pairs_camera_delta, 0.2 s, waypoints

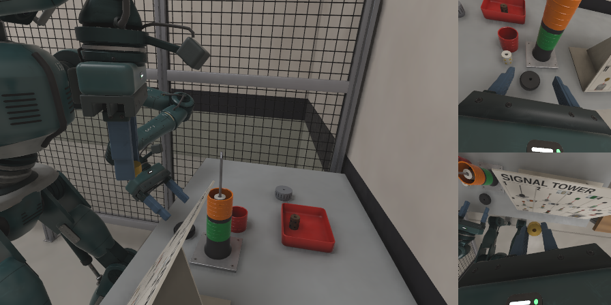R -127 14 315, -5 93 37, 19 37 -91, 27. L -141 140 657, 73 68 -6, -37 32 -87, 78. Base. Camera 1217, 5 -93 -36

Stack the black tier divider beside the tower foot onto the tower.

R: position x=+0 y=+0 z=+0 grip=-27 | L: position x=-11 y=+10 z=+11 rotation rx=+0.0 ry=-0.5 rz=-0.2 | base forward=+0 left=+0 turn_left=+0.0
